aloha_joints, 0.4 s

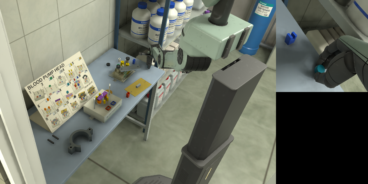R joints 35 46 25 -12 -36 18, 694 -441 23, 0 0 -100, 69 -72 0, 20, tips 20 37 148, 31 76 150, 8 77 150, -13 49 76. Torso joints 784. Base. Camera -391 809 1257, 50 -54 -68, -66 -74 10
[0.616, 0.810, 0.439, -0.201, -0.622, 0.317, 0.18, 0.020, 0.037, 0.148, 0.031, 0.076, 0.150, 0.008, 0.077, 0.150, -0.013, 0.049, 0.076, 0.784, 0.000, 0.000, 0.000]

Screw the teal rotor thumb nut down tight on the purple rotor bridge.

[0.614, 0.689, 0.798, -0.125, -0.850, 0.204, 0.04, 0.020, 0.048, 0.146, 0.030, 0.070, 0.148, 0.007, 0.071, 0.148, -0.013, 0.050, 0.071, 0.784, 0.000, 0.000, 0.000]
